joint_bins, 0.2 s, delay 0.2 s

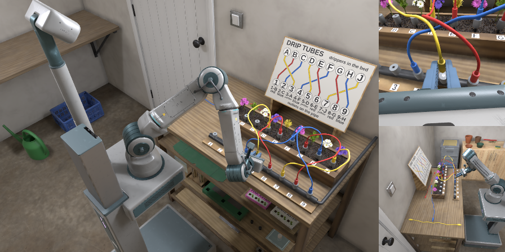R joints 26 54 -49 124 -74 -96 -157, 420 -320 105, 86 23 -45, 26 -97 0, 13. Torso joints 573. Base. Camera -359 -851 1149, 46 57 -68, 72 -69 -9

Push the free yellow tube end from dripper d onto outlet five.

129 132 131 126 131 128 127 1 128 128 128 128
